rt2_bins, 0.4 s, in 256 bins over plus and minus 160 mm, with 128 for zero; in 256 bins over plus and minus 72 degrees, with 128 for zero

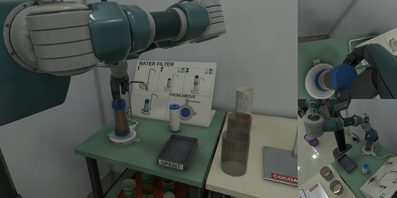R 408 139 170, -7 -11 -99, 56 82 -13, 51, tips 16 13 124, 24 78 125, 6 79 125, -10 41 58, -21 40 53. Camera -128 -504 499, 70 62 -37, 64 -76 -7

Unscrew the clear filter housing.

0 127 128 128 127 128 189 159 128 128 128 128 128 128 128 128 128 127 129 127 128 129 127
